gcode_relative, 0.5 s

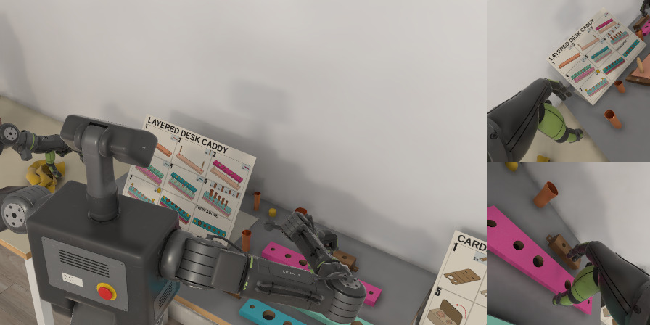R 487 -391 58, 0 -28 -96, 98 -18 5, 80, tips 15 -2 125, 24 93 126, 6 94 125, -10 40 66, -22 39 60. L 442 402 182, 26 -24 -94, -77 54 -35, 70, tips 15 -5 124, 24 -89 125, 6 -90 125, -10 -40 66, -21 -39 59. Base. Camera -853 -616 1300, 78 28 -57, 36 -93 4

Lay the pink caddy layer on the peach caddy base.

T1 G91 G1 X0.5 Y0.6 Z-33.6 A-0.4 B0.4 C0.0 S66.2
T1 M100 (thumb) 0.2 6.1 -0.4
T1 M100 (index) -0.1 -4.6 -0.5
T1 M100 (middle) -0.1 -8.2 0.0
T2 G91 G1 X0.0 Y0.0 Z0.0 A0.0 B0.0 C0.0 S70.1
